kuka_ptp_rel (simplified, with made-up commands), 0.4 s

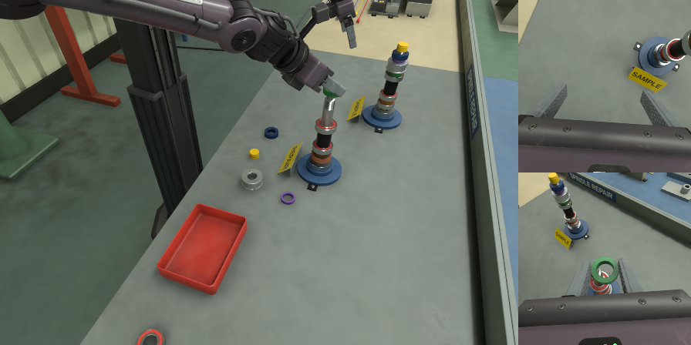R joints 73 60 -107 119 -13 -15 -107, 473 -64 1097, 46 61 -64, 80 -60 0, 40. L joints -17 -2 9 121 49 -82 -29, 379 364 1021, 30 17 -94, 50 -87 0, 110. Torso joints 946. Base. Camera 648 -691 1477, -35 61 -71, 88 48 -1

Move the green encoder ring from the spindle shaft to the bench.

R: PTP_REL {A1 -4.60, A2 -0.36, A3 -2.62, A4 -12.50, A5 6.40, A6 10.57, A7 -6.25}
R: GRIP(30.0)
L: PTP_REL {A1 0.10, A2 -0.20, A3 0.24, A4 -0.08, A5 -0.13, A6 0.03, A7 -0.17}
